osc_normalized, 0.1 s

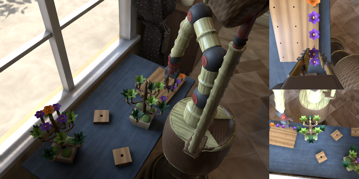R 329 -257 130, 0 0 -100, -100 0 0, 34. Base. Camera -83 839 1390, 36 -56 -75, -82 -56 3

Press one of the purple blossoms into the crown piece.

[0.025, 0.037, 0.133, -0.004, 0.003, 0.094, 0.55, 0.000, 0.000, 0.000]
